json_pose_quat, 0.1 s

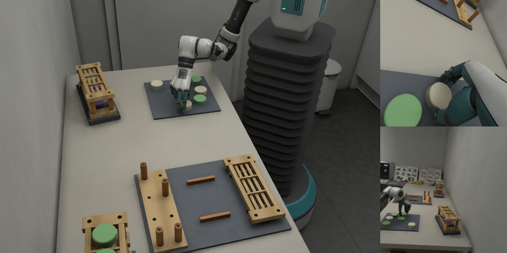R 453 -271 30, 0 0 -100, 98 22 0, 52, tips 16 19 124, 24 93 128, 6 79 125, -10 41 57, -21 40 52. Base. Camera 1593 347 912, -70 -37 -61, -47 88 1
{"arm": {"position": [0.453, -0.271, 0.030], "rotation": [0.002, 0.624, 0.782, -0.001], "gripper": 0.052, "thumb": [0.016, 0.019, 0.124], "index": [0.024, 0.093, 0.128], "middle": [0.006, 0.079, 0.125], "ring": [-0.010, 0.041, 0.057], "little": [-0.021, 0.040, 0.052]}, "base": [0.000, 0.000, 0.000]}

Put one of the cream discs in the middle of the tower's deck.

{"arm": {"position": [0.454, -0.270, 0.030], "gripper": 0.037, "thumb": [0.016, 0.031, 0.122], "index": [0.024, 0.092, 0.128], "middle": [0.006, 0.067, 0.122], "ring": [-0.010, 0.043, 0.056], "little": [-0.021, 0.041, 0.051]}}
